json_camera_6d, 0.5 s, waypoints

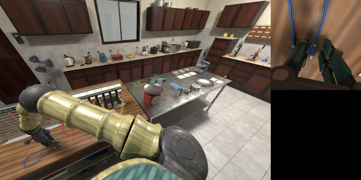R -718 435 754, 0 80 60, -58 -49 66, 26. Base. Head -54 36. Camera 844, 0 -80 -59
{"arm": {"position": [-0.718, 0.435, 0.754], "rotation": [-0.818, 0.345, -0.460, -0.575, -0.488, 0.657], "gripper": 0.026}, "base": [0.000, 0.000, 0.000], "head": [-0.936, 0.636]}

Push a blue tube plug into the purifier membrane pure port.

{"arm": {"position": [-0.717, 0.457, 0.770], "rotation": [-0.814, 0.349, -0.465, -0.581, -0.486, 0.652], "gripper": 0.026}, "base": [0.000, 0.000, 0.000], "head": [-0.935, 0.636]}
